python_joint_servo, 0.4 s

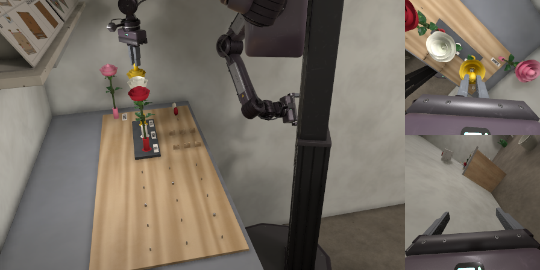R joints 36 14 -141 82 -79 13 -167, -102 -291 883, -82 -55 -18, -21 57 -79, 110. L joints 114 -3 -123 68 -67 34 40, 553 -18 1159, 0 0 -100, 86 -51 0, 15. Torso joints 901. Base. Camera 13 1258 1552, 20 -86 -46, -98 -21 -4
right.servo_j([0.637, 0.247, -2.459, 1.434, -1.387, 0.228, -2.908])
right.gripper.move(0.110)
left.servo_j([1.985, -0.058, -2.140, 1.180, -1.172, 0.598, 0.703])
left.gripper.move(0.015)
torso.move(0.901)
base.move(0.000, 0.000, 0.000)

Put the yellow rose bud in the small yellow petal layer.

left.servo_j([1.976, -0.048, -2.144, 1.185, -1.165, 0.587, 0.700])
left.gripper.move(0.014)
